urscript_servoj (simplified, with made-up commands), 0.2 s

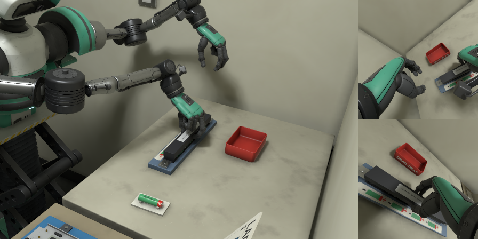R joints 96 -23 -93 54 -129 80 -99, 523 249 49, -1 0 -100, 100 0 -1, 30, tips 15 22 124, 25 67 125, 6 67 125, -10 40 59, -21 40 54. L joints 46 77 -6 108 75 -87 20, 502 417 224, -1 0 -100, -100 -3 1, 33, tips 15 -23 124, 24 -71 126, 7 -71 125, -10 -40 66, -21 -39 60. Torso joints 195. Base. Camera 927 -680 651, -38 79 -48, 88 46 6
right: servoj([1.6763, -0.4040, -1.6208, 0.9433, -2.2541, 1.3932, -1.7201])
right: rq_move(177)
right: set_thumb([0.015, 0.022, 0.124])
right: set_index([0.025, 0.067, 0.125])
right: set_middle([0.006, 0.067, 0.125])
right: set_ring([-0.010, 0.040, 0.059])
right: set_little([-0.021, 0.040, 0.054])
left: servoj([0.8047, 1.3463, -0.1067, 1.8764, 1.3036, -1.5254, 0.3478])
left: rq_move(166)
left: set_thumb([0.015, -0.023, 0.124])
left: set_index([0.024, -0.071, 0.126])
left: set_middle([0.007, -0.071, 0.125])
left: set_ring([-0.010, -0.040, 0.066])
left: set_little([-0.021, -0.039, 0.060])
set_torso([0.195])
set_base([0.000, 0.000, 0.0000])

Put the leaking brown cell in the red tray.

right: servoj([1.7095, -0.3943, -1.5949, 0.9592, -2.2320, 1.4186, -1.7351])
right: rq_move(215)
right: set_thumb([0.020, 0.063, 0.107])
right: set_index([0.021, 0.045, 0.117])
right: set_middle([0.005, 0.046, 0.116])
right: set_ring([-0.010, 0.041, 0.057])
right: set_little([-0.021, 0.041, 0.052])
left: servoj([0.8070, 1.3435, -0.1104, 1.8744, 1.3009, -1.5255, 0.3468])
left: set_index([0.023, -0.071, 0.125])
left: set_middle([0.007, -0.072, 0.125])
left: set_ring([-0.010, -0.040, 0.067])
set_base([0.000, 0.000, -0.0001])
